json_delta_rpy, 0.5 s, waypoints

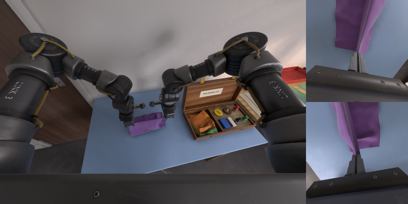R 449 -79 86, -1 0 -100, 98 21 -1, 3. L 403 129 86, 0 0 -100, -98 -22 0, 2. Base. Head 0 52. Camera 126 0 647, 62 0 -78, 0 -100 0

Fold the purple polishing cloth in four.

{"right": {"position": {"x": 26.9, "y": 5.6, "z": -21.9}, "rotation": {"roll": 0.0, "pitch": -0.1, "yaw": -1.3}, "grip": 0.01}, "left": {"position": {"x": 25.8, "y": 5.4, "z": -21.9}, "rotation": {"roll": 0.0, "pitch": -0.2, "yaw": -1.5}, "grip": 0.01}, "head": {"pan": 0.1, "tilt": 0.0}}
